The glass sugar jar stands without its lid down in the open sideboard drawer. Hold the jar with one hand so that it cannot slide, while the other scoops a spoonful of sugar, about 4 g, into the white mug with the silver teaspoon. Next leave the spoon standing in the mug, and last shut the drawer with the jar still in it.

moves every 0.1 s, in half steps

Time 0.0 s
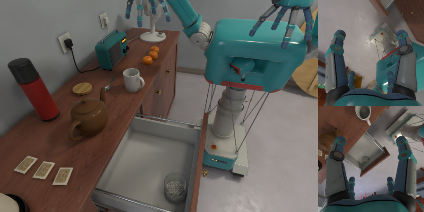C542 R488544413500600501596500472126t500427623i572500623m500572623r428500623e502525474 L586550382500600500404500528126t500573623i573500623m500427623r427500623e643524417

R501498503t500501500i499500500m500499500r501500500 L501498503
R503504497499496502500t500503501i495500502m500495502r505500502 L499502504500500504500
R504516489499490502500t500507502i489500503m500489503r511500503e485512499 L495512509498502510500
R508532478497482503500t500502501i497500501m500497501r503500501e474522495 L492524516497504518500e556468504
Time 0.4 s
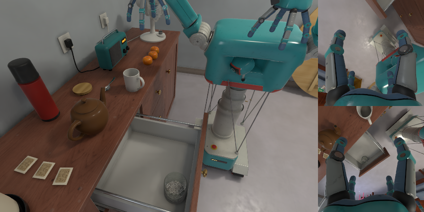C542 R489547411499600500597501477121t500432624i566500625m500566625r434500625e501526474 L586552383495600499404496529126t500573623i573500623m500427623r427500623e646522418

R512544468495474507500t500510502i485500503m500485503r515500503e469530492 L487534523498504527500e576468497
R517554461495468509500t500500499i502500498m500502498r498500498e468534488 L488542527498504533500e583474489
R519558456495464509500t500501498i502500497m500502497r498500497e470534484 L487546529497506535500e585484479
R517560455493464508500t500499498i504500497m500504497r496500497e476528484 L484546532497506537500e579494468
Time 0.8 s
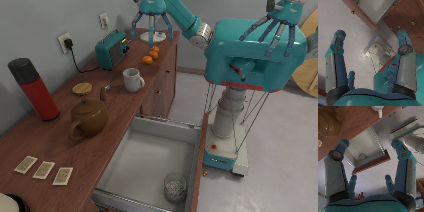C542 R492559402493600495600507502116t500434624i564500624m500564624r436500624e495532472 L582561388471596498409473533126t500573623i573500623m500427623r427500623e663516416

R516560457493466508500t500503499i500500498m500500498r500500498 L482548530497506537500e570504462
R518560458493464508500t500505499i497500499m500497499r503500499 L484550530497506535500e561514457
R518560458495464509500t500504500i498500500m500498500r502500500 L484548530497508535500e552518460
R516560457495466509500t500509501i488500502m500488502r512500502 L482548530497508537500
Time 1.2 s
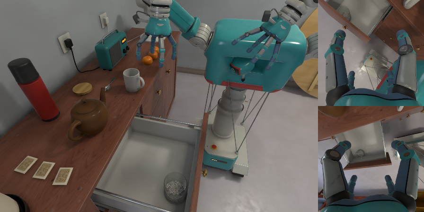C542 R495573392489599489595514528109t500439623i562500623m500562623r438500623e492536468 L577572395446584498422451538126t500573623i573500623m500427623r427500623e676518408

R516560457493466508500t500502500i496500500m500496500r504500500 L482550530497506537500
R518558458493464508500t500502500i496500500m500496500r504500500 L482548530497506535500
R518558458495464509500t500500499i498500499m500498499r502500499 L480548529499506536500
R516560457495466509500i497500499m500497499r503500499 L481548527498506538500
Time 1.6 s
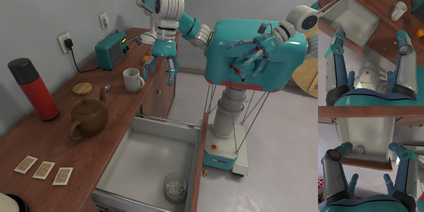C542 R499586383487597482583521551100t500443623i556500624m500556624r444500624e491539463 L573583401426567500439432542126t500573623i573500623m500427623r427500623e680520405

R516560457493466508500t500503500i496500500m500496500r504500500 L480550529497506537500
R516560459493464508500t500504500i496500500m500496500r504500500 L480548531497506537500
R516560457493464508500t500505500i495500500m500495500r505500500 L479548528497508537500e437502508
R517560455493464508500t500509500 L481548523497508537500e436524476
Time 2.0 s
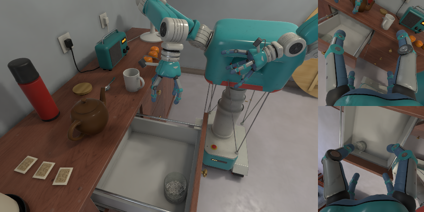C542 R503600373487596473566528570090t500447623i551500623m500551623r449500623e491543457 L568594407410544504462420547126t500573623i573500623m500427623r427500623e670519408

R517560455495464509500t500504500i495500500m500495500r505500500 L480548518497506537500t500499500i499500500m500501500r501500500e437546451
R516560457495466509500t500509500i495500500m500495500r505500500 L477548517497504537500
R516560457493466508500i495500500m500495500r505500500 L476550519497506537500
R516558457493464508500t500508500i495500500m500495500r505500500e507522464 L475548516497506537500
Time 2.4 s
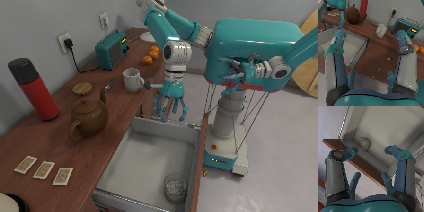C542 R506613363490594466543535583076t500456623i546500623m500546623r454500623e491548449 L563604411402519507487414549126t500572623i572500623m500428623r428500623e656531398

R516558457493464508500t500503500i495500500m500495500r505500500 L476546512497506537500
R516566457493466508500t500504500i495500500m500495500r505500500 L476548512497508537500
R516576457495468509500t500504500i495500500m500495500r505500500 L474548512497508537500t500499500i499500500m500501500r501500500
R517582460495472507500t500505500i495500500m500495500r505500500 L475550510497506537500e448618468
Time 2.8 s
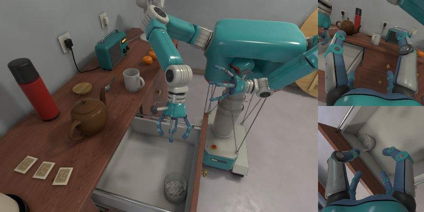C542 R510629353493592460518540590066t500461623i540500623m500540623r460500623e493555440 L558615413401491512514415551126t500571623i571500623m500429623r429500623e643554386

R518586468496480505500i495500499m500495499r505500499 L475550510497506535500e458620476
R515586478497490503500t500510498i485500497m500485497r515500497 L474548512497506535500
R513588482t500502500i497500500m500497500r503500500 L474550512497506535500t500499500i499500500m500501500r501500500e474628490
R513582483t500506499i493500499m500493499r507500499 L472548511497508535500e478626500
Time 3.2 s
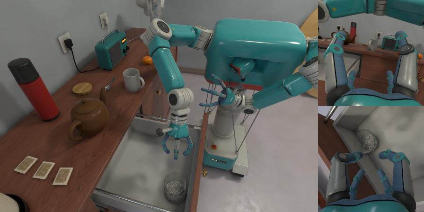C542 R513649348495591459512542590051t500468622i532500622m500532622r468500622e496565431 L552625416408466516538423551126t500570623i570500623m500430623r430500623e635580382

R509576486t500497501i504500501m500504501r496500501 L472548511497508535500e483624511
R507554492i503500501m500503501r497500501 L481536510498504527500e500604506
R503524497 Le528572489
R502500501 L500500500499500502500e545550478
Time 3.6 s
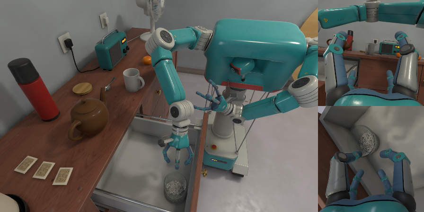C542 R514658346494591458512542590055t500465623i534500623m500534623r466500623e498572426 L549631417415451519551431551126t500570623i570500623m500430623r430500623e636602383

Le546548479
Le547552484
R500502500 L497504503500502504500e530554499
R503514499 L488520504498504516500e495560524
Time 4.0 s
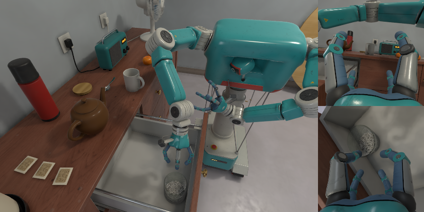C542 R515659346495591458512542590056t500465623i535500623m500535623r465500623e498572426 L549632417416449520553432551126t500570623i570500623m500430623r430500623e644613380

R503520499 L482530508498504523500e472558541
R501512498 L486524508497504518500
L493512506498502512500
hold
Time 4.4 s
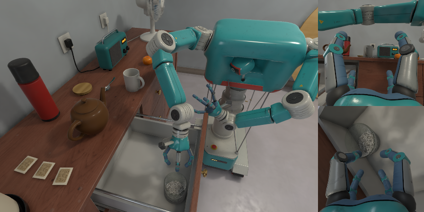C542 R515662345495591458512542590056t500465623i535500623m500535623r465500623e499574425 L546637418423440523562440551126t500570623i570500623m500430623r430500623e640622387

hold
hold
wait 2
R501496503 L501496503
R501494503 L501494503
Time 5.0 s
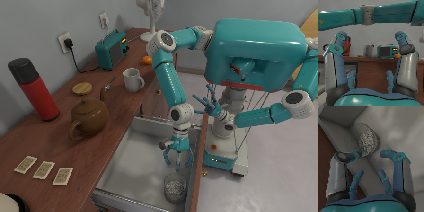C542 R515662345495591458512542590056t500465623i535500623m500535623r465500623e499574425 L546637418423440522562440551126t500570623i570500623m500430623r430500623e640622387

hold
hold
R501496503
hold
R498502499
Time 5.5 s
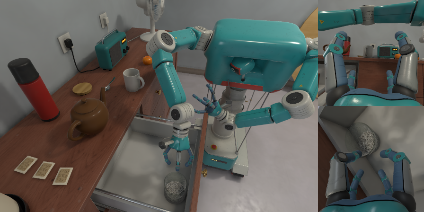C542 R515662345495591458512542590056t500465623i535500623m500535623r465500623e499574425 L546637418423440522562440551126t500570623i570500623m500430623r430500623e640622387

R494514493
R493526489t500501500
R496530488
R496528488i499500500m500499500r501500500
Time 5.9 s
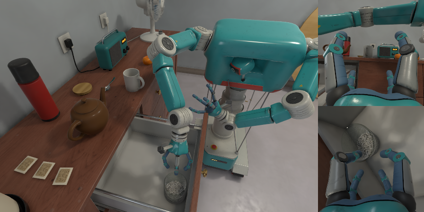C542 R514667343495591459512542590055t500466623i535500623m500535623r465500623e500578423 L546637418423440522562440551126t500570623i570500623m500430623r430500623e640622387

R498526489
R498524489t500502499i497500499m500497499r503500499
R500520489t500501500i499500500m500499500r501500500
R500516494
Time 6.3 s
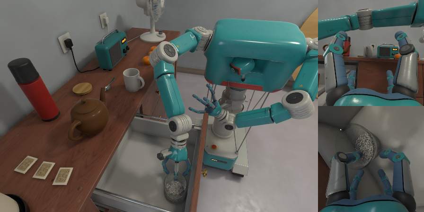C542 R513673340494591459512542590052t500467623i533500623m500533623r467500623e502584421 L546637418423440522562440551126t500570623i570500623m500430623r430500623e640622387

hold
hold
Rt500503500i497500500m500497500r503500500
Rt500505500i495500500m500495500r505500500
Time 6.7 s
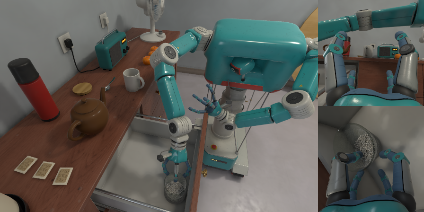C542 R513674340495591458512542590050t500468623i532500623m500532623r468500623e502585420 L546637418423440522562440551126t500570623i570500623m500430623r430500623e640622387

Rt500505500i495500500m500495500r505500500
Rt500505500i495500500m500495500r505500500
Rt500505500i495500500m500495500r505500500
Rt500505500i495500500m500495500r505500500
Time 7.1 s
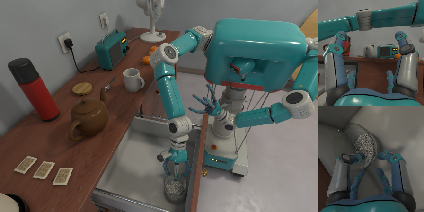C542 R513674340494591458512542590038t500475623i527500623m500527623r473500623e502585420 L546637418423440522562440551126t500570623i570500623m500430623r430500623e640622387

Rt500505500i495500500m500495500r505500500
Rt500505500i495500500m500495500r505500500
Rt500505500i495500500m500495500r501500500
Rt500505500i495500500m500495500
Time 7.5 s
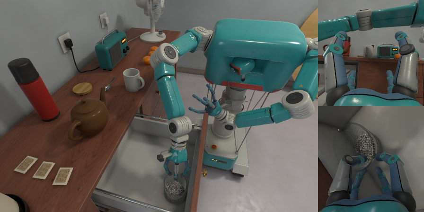C542 R513674340495591458512542590027t500481623i522500624m500521623r476500624e502585421 L546637418423440522562440551126t500570623i570500623m500430623r430500623e640622387

Rt500505500i499500500m500495500
Rt500505500m500495500
Rt500505500m500495500
Rt500505500i501500500m500495500
